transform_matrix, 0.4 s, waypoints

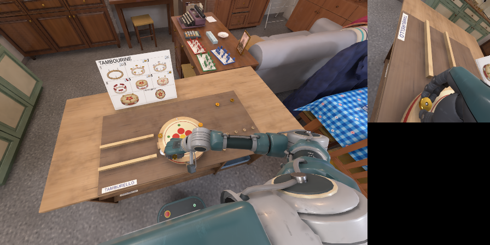R 339 -37 77, 0 0 -100, 42 91 0, 17, tips 14 30 124, 24 62 125, 7 62 125, -10 43 56, -24 42 51. Base. Camera 120 -23 723, 52 -14 -84, -27 -96 0
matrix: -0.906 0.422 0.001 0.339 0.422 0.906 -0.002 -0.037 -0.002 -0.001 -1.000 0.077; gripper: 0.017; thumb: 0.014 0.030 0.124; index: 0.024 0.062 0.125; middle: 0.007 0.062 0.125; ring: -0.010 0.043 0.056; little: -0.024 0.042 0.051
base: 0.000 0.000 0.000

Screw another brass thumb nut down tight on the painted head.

matrix: -0.818 0.575 -0.004 0.339 0.575 0.818 -0.007 -0.036 -0.001 -0.008 -1.000 0.077; gripper: 0.001; thumb: 0.021 0.055 0.115; index: 0.022 0.049 0.121; middle: 0.006 0.051 0.120; little: -0.023 0.042 0.050
